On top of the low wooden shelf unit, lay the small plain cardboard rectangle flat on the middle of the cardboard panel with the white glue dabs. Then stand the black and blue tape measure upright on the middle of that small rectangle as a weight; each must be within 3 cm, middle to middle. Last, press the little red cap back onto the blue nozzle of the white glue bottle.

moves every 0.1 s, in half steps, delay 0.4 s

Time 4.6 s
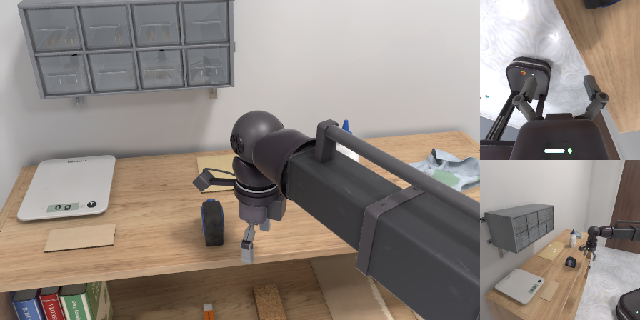C531 R505623389500600501535500594070e519575368

R395500535500476500500
R401500547499478502500
R404500555499480502500
R409500562500480500500
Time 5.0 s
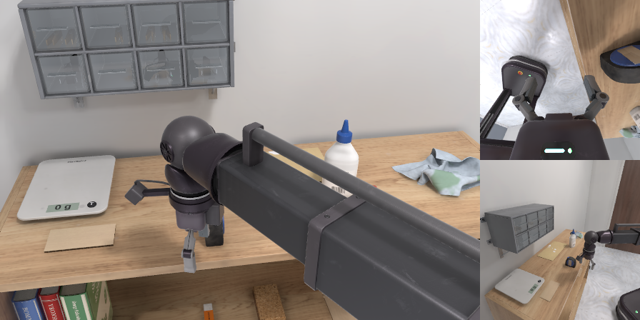C531 R482623386500600500516500599070e497575367

R415500567502480501500
R421500570501482503500
R437500560500486500500
R455500545500490500500
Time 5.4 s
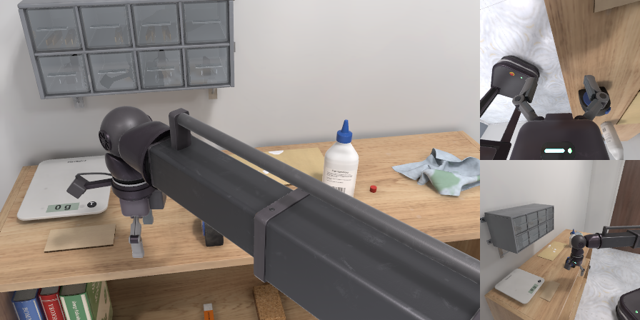C531 R459623396500600500500500600070e476575377

R478500522
R492500507
hold
R500500500
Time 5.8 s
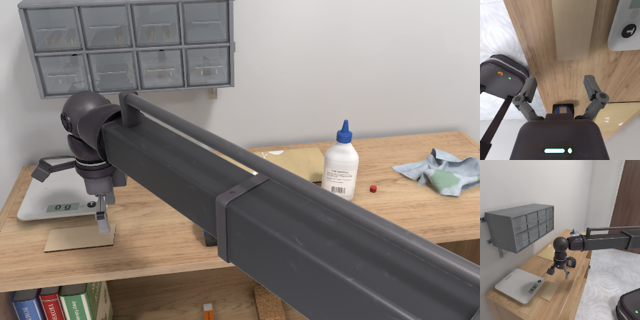C531 R443623410500600500487500599070e459575391

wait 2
R497500505
R496500509
R496500507
hold
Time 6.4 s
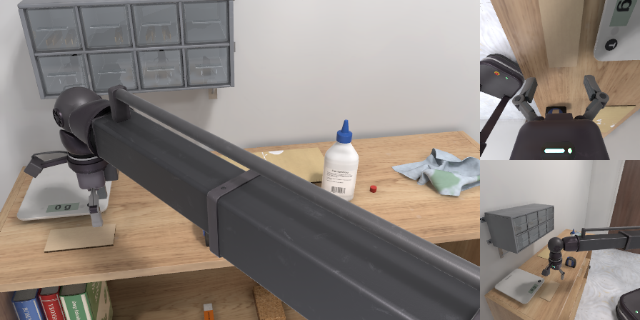C531 R439623413500600500484500599070e456575394

hold
hold
R500510500e500510500
R500526500e500526500
